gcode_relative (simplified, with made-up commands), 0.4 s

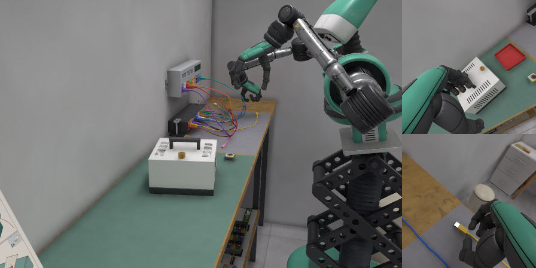R 479 -459 67, 10 -26 -96, -94 -35 0, 6, tips 18 32 106, 18 62 108, 6 43 74, -10 41 66, -21 39 60. L 373 332 308, 0 0 -100, -100 0 0, 61, tips 15 -9 125, 21 -85 126, 4 -85 125, -12 -86 122, -27 -87 110. Base. Camera 210 1541 538, 24 -92 -30, -97 -26 1

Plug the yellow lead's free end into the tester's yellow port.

T1 G91 G1 X-17.0 Y-4.0 Z-38.9 A2.6 B0.6 C-10.7 S6.7
T2 G91 G1 X0.0 Y0.0 Z0.0 A0.0 B0.0 C0.0 S60.7
